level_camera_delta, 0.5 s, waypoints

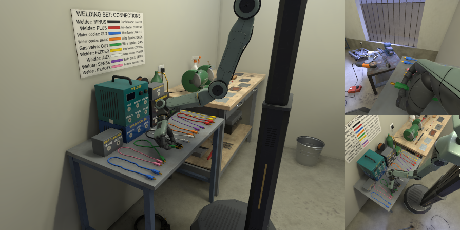R -5 640 1124, 45 85 -27, -52 0 -86, 3, tips 22 39 128, 24 69 130, 8 54 75, -13 51 67. Base. Camera 1480, 0 37 93, 100 0 0

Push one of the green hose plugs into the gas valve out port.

R498478499507513499497t504523487i505478486m500499501r500500500 B500500500
